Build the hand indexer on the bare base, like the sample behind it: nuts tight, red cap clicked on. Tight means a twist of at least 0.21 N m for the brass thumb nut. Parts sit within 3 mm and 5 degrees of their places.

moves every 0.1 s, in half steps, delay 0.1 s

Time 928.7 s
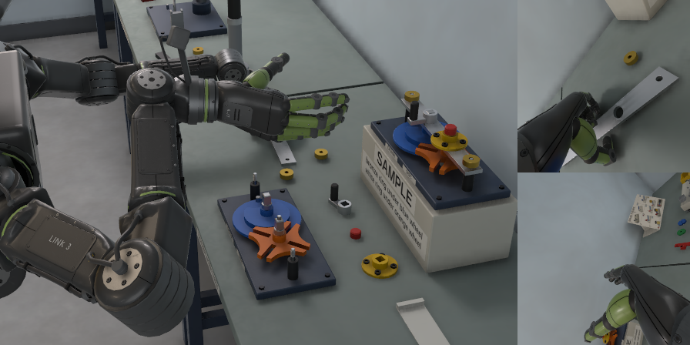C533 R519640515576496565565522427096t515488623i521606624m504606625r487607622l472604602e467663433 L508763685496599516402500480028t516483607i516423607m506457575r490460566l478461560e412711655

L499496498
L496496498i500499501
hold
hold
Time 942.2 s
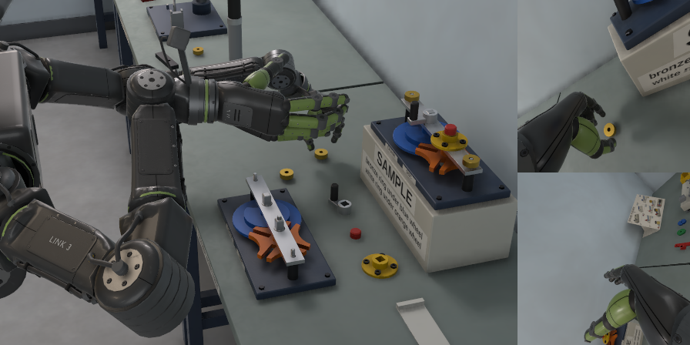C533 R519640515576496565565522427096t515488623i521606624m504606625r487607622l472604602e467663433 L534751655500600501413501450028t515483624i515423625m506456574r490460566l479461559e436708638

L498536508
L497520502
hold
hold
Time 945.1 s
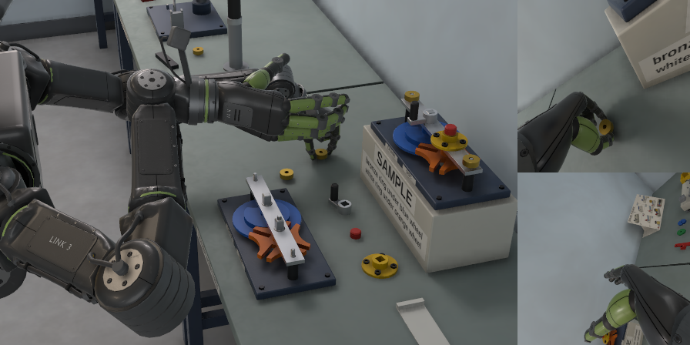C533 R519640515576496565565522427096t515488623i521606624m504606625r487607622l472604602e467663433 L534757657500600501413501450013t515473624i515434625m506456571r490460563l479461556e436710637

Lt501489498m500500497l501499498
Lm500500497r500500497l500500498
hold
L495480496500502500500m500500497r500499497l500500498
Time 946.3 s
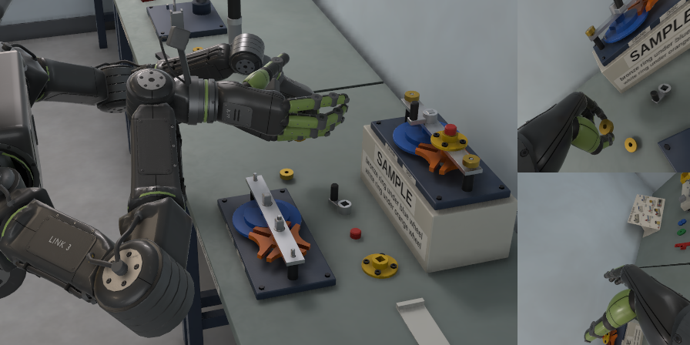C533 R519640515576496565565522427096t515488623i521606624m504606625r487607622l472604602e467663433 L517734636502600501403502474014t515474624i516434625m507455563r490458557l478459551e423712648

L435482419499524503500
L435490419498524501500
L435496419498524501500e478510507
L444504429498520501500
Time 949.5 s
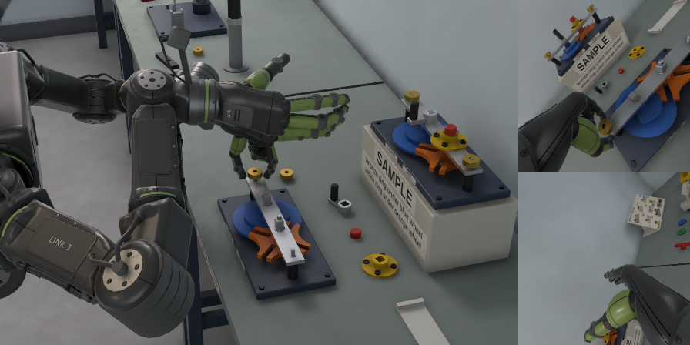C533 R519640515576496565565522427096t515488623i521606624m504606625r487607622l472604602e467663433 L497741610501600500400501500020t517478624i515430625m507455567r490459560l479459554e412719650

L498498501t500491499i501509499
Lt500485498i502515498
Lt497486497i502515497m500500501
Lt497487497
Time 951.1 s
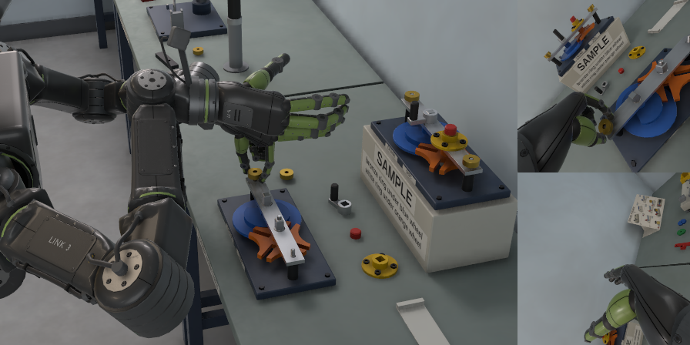C533 R519640515576496565565522427096t515488623i521606624m504606625r487607622l472604602e467663434 L497741610501600500400501500006t497469624i532440625m507455570r490459562l478459556e412719650

Lt514509500i488491500
Lt518508500i484493500
Lt513503500i487498500
Lt507495499i494506499
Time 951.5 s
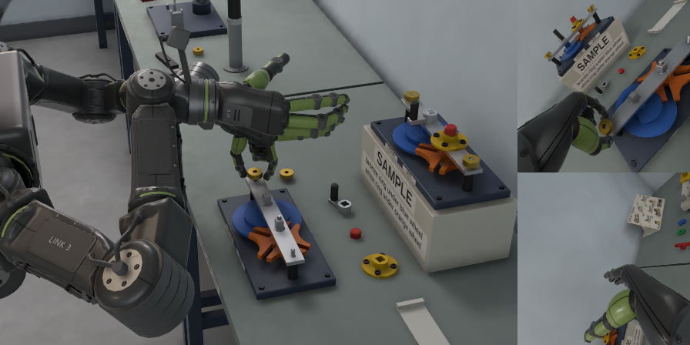C533 R519640515576496565565522427096t515488623i521606624m504606625r487607622l472604602e467663434 L497741610501600500400501500020t515478624i517430625m507455570r490459562l478459556e412719650

Lt502487498i499513498
Lt501484497i502516497
Lt497487497
Lt497487497i503514496
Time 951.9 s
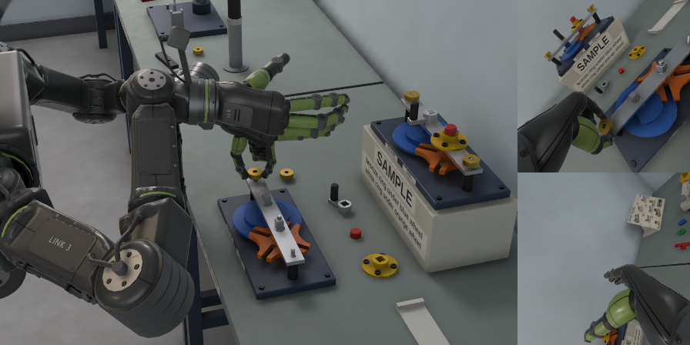C533 R519640515576496565565522427096t515488623i521606624m504606625r487607622l472604602e467663433 L497741610501600500400501500013t516473624i515434625m507455570r490459562l478459556e412719650

Lt497486497i504514496
Lt496485497i504514496
Lt496484497i505515496
Lt496483497i504515496
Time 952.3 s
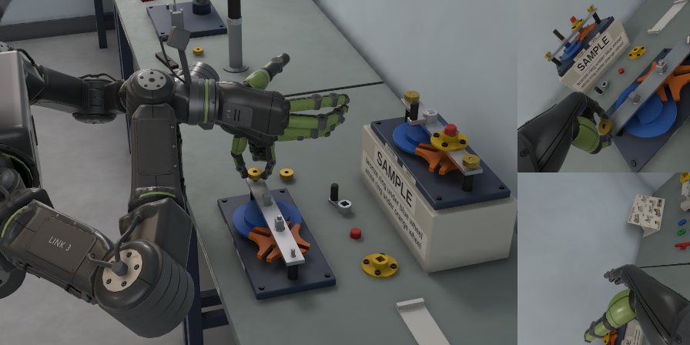C533 R519640515576496565565522427096t515488623i521606624m504606625r487607622l472604602e467663433 L497741610501600500400501500012t510473625i520435626m507455570r490459562l478459556e412719650

Lt498482497i504516496
Lt500482497i501516495
Lt502482498i499515496
Lt496497500i503500500
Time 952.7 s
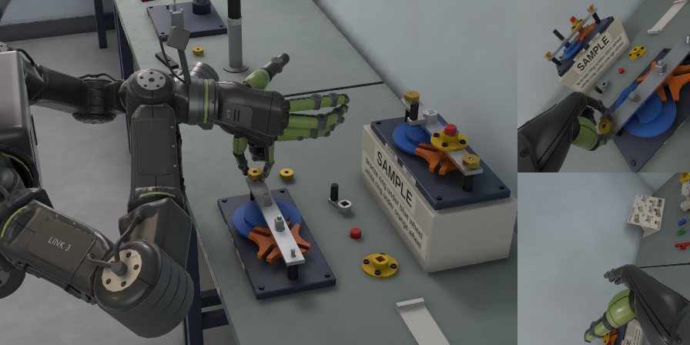C533 R519640515576496565565522427096t515488623i521606624m504606625r487607622l472604602e467663433 L497741610501600500400501500005t501468624i529442625m507455570r490459562l478459556e412719650

Lt495500500i504497500
Lt497502500i504496500
Lt502505500i499493500
Lt510508500i490492500
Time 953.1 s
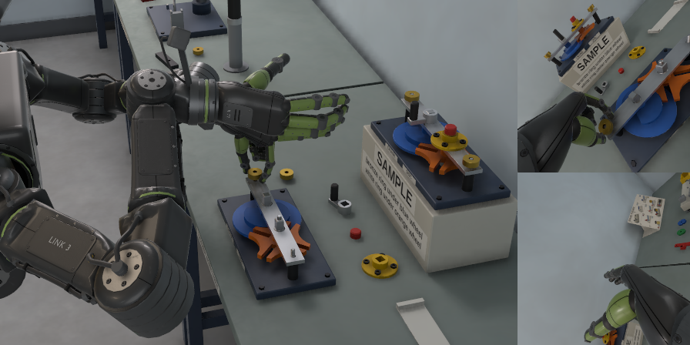C533 R519640515576496565565522427096t515488623i521606624m504606625r487607622l472604602e467663434 L497741610501600500400501500008t498470625i533438625m507455570r490459562l478459556e412719650

Lt517508500i484492500
Lt516506499i485495500
Lt510499499i491502500
Lt504491498i498510498
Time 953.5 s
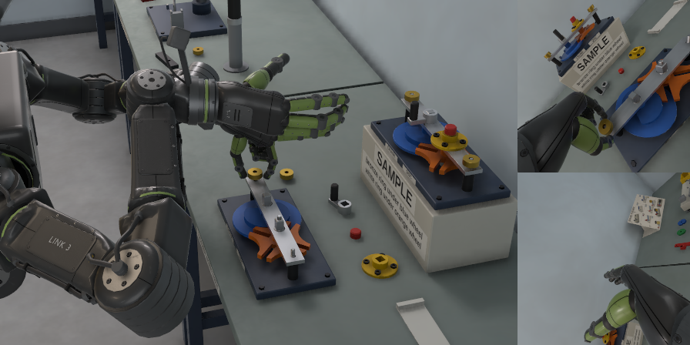C533 R519640515576496565565522427096t515488623i521606624m504606625r487607622l472604602e467663434 L497741610501600500400501500019t515477624i516430625m507455570r490459562l478459556e412719650

Lt501485497i501516497
Lt498486498i503515497
hold
Lt497487497
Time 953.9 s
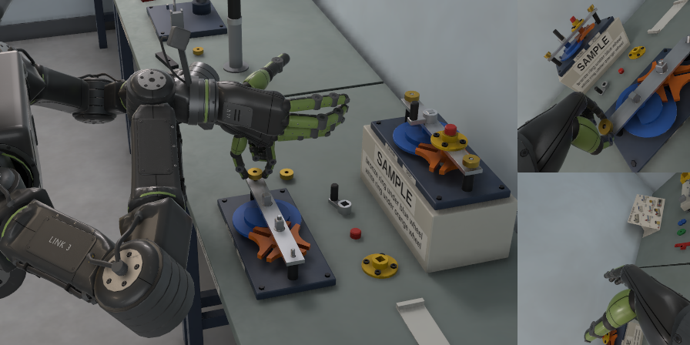C533 R519640515576496565565522427096t515488623i521606624m504606625r487607622l472604602e467663433 L497741610501600500400501500013t516474624i516435625m507455570r490459562l478459556e412719650

Lt496486497i504514496
Lt496485496i505515495
Lt496483497i505515495
Lt497482497i503516495
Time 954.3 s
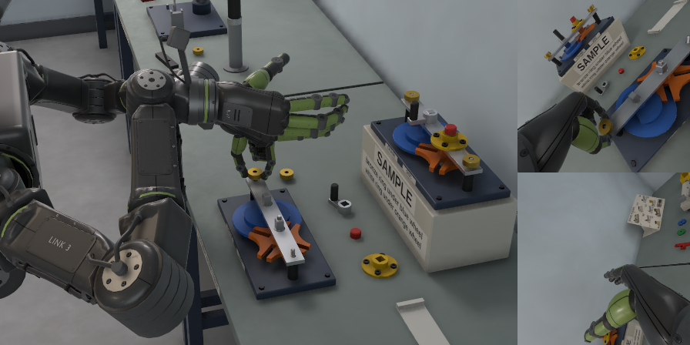C533 R519640515576496565565522427096t515488623i521606624m504606625r487607622l472604602e467663433 L497741610501600500400501500012t509473624i523436625m507455570r490459562l478459556e412719650

Lt499482498i501515496
Lt501482497i500515496
L499498503500500500500t496496500i504502500
Lt496499500i505499500
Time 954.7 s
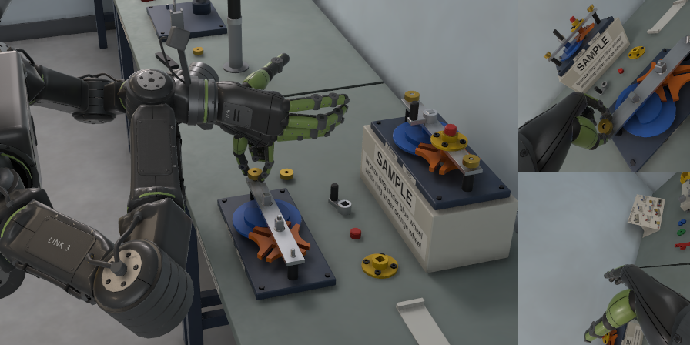C533 R518640515576496565565522427096t515488623i521606624m504606625r487607622l472604602e467663433 L497741610501600500400501500005t501468624i529441625m507455570r490459562l478459556e412719650

Lt495501500i504497500
L500498500t499503500i500495500
Lt507507500i494492500
L497498499t515509500i486491500
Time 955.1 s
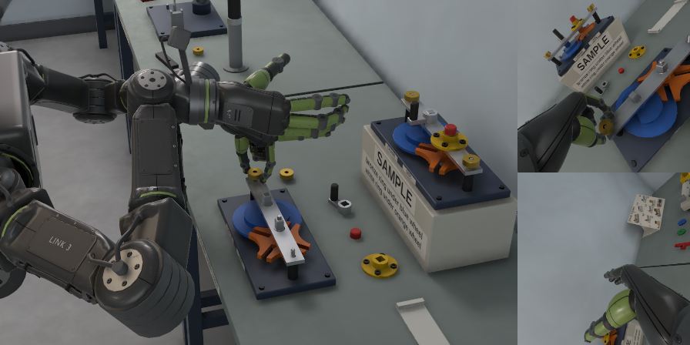C533 R519640515576496565565522427096t515488623i521606624m504606625r487607622l472604602e467663434 L497741610501600500400501500010t499471625i531436625m507455570r490459562l478459556e412719650

Lt518507499i484494500
Lt513502499i489499500
Lt506494499i495507499
Lt502487498i501514498
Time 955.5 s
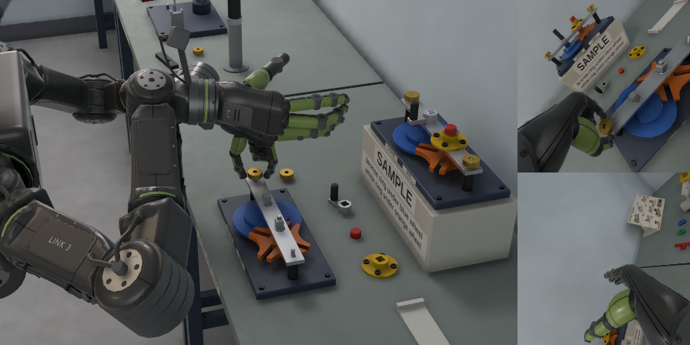C533 R519640515576496565565522427096t515488623i521606624m504606625r487607622l472604602e467663433 L497741610501600500400501500017t517476624i515432625m507455570r490459562l478459556e412719650

Lt501485497i502515497
Lt497487497i502514497
Lt496487497i502514496
Lt496486497i504514496
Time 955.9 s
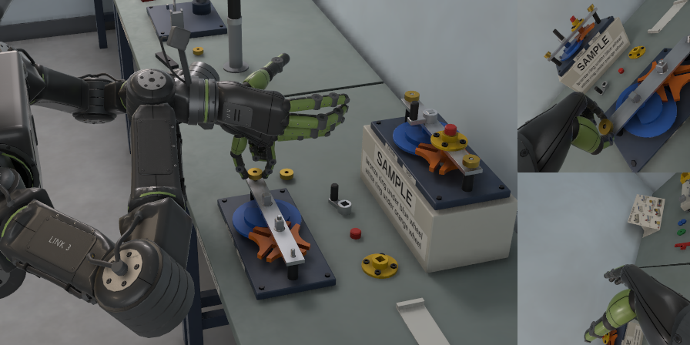C533 R519640515576496565565522427096t515488623i521606624m504606625r487607622l472604602e467663433 L497741610501600499400501500013t515474624i516435625m507455570r490459562l478459556e412719650

Lt495485497i505514496
Lt495484497i505515496
Lt497483497i504515495
Lt498482498i502516496
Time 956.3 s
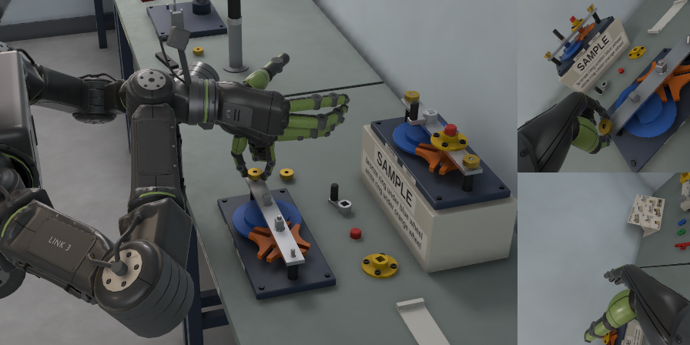C533 R519640515576496565565522427096t515488623i521606624m504606625r487607622l472604602e467663433 L497741610501600500400501500011t507472624i524437625m507455570r490459562l478459556e412719650

Lt500482498i500516496
Lt502482498
Lt496498500i504500500
Lt495501500i505497500
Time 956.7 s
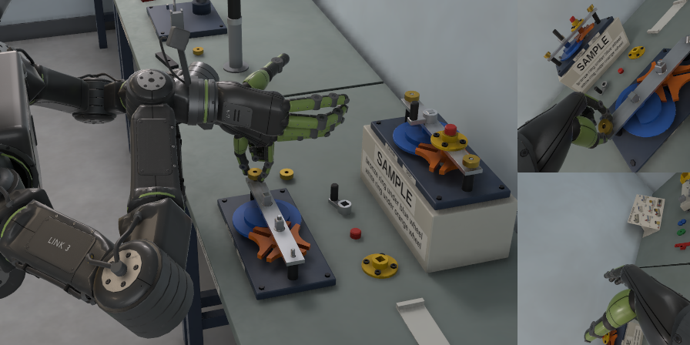C533 R519640515576496565565522427096t515488623i521606624m504606625r487607622l472604602e467663434 L497741610501600500400501500005t500468625i529442625m507455570r490459562l478459556e412719650

Lt497502500i504496500
Lt503505499i497493500
Lt512508500i489492500
Lt518508500i484492500
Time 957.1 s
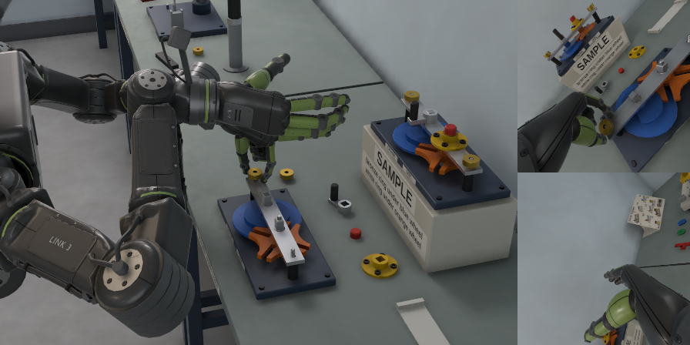C533 R519640515576496565565522427096t515488623i521606624m504606625r487607622l472604602e467663434 L497741610501600500400501500010t500471625i530436625m507455570r490459562l478459556e412719650

Lt515504499i487497499
Lt509497499i493504499
Lt503489498i499511498
Lt501485497i502515497
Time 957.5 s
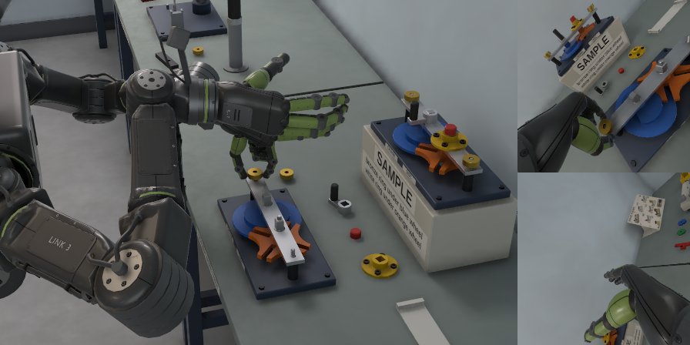C533 R519640515576496565565522427096t515488623i521606624m504606625r487607622l472604602e467663433 L497741610501600500400501500015t517474624i515433625m507455570r490459562l478459556e412719650

Lt497487497i502514497
Lt497487497
Lt496487497i503514496
Lt496486497i504514496
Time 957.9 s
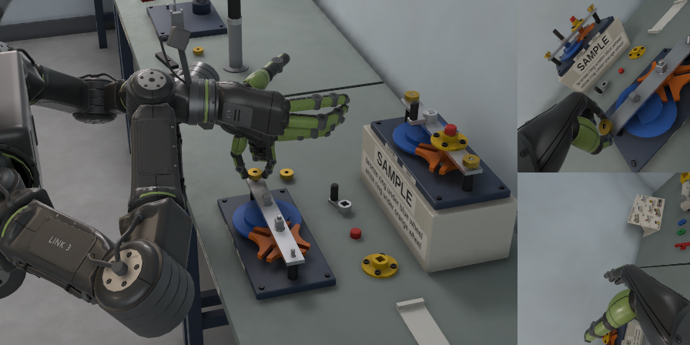C533 R519640515576496565565522427096t515488623i521606624m504606625r487607622l472604602e467663433 L497741610501600500400501500013t514474624i516435625m507455570r490459562l478459556e412719650

Lt495484497i505515496
Lt496483497i505515496
Lt498482497i504516496
Lt500482497i502516496
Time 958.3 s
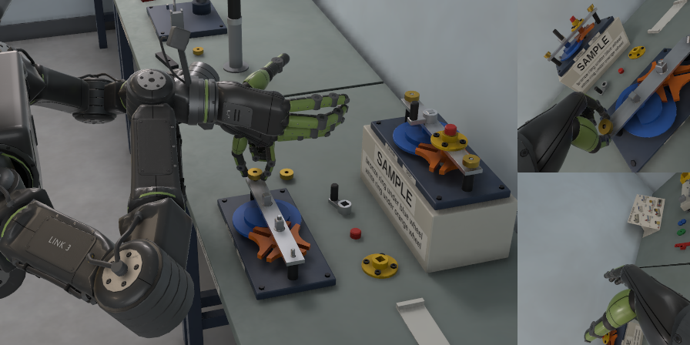C533 R519640515576496565565522427096t515488623i521606624m504606625r487607622l472604602e467663433 L497741610501600500400501500010t507472624i524437625m507455570r490459562l478459556e412719650

Lt502482498i499515496
Lt496496500i503501500
Lt495500500i504498500
Lt496501500i504496500
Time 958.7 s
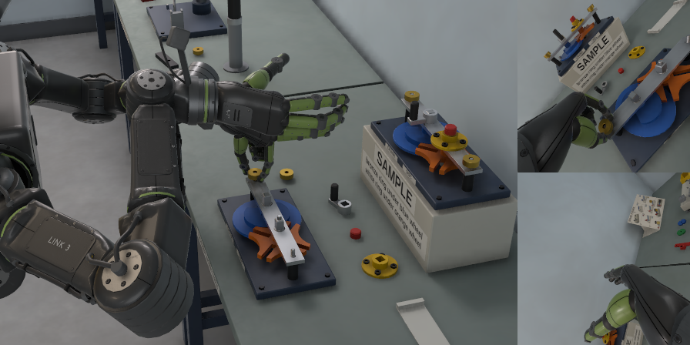C533 R519640515576496565565522427096t515488623i521606624m504606625r487607622l472604602e467663434 L497741610501600500400501500006t499469625i531441625m507455570r490459562l478459556e412719650

Lt501504500i500494500
Lt508507500i492492500
Lt516508500i485492500
L497498499t517507499i484494500
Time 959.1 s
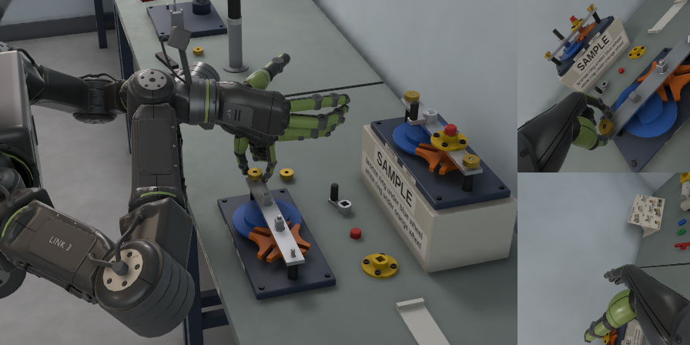C533 R519640515576496565565522427096t515488623i521606624m504606625r487607622l472604602e467663434 L497741610501600500400501500013t503473625i528434625m507455570r490459562l478459556e412719650

Lt512500499i490500500
Lt505492498i497508498
Lt501485497i501515497
Lt497486498i502515497
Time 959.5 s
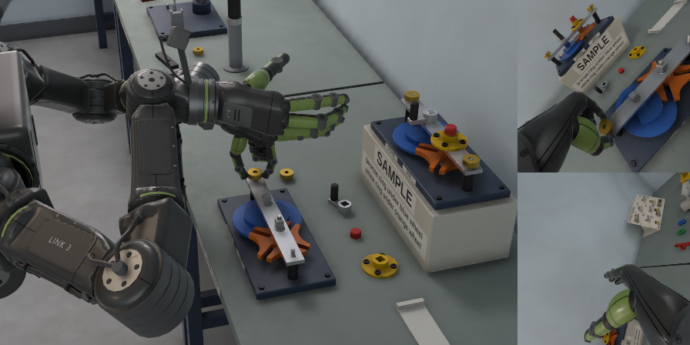C533 R519640515576496565565522427096t515488623i521606624m504606625r487607622l472604602e467663433 L497741610501600500400501500014t517474624i515434625m507455570r490459562l478459556e412719650

Lt497487497
Lt497487497i503514496
Lt496486497i504514496
Lt496485497i505515496
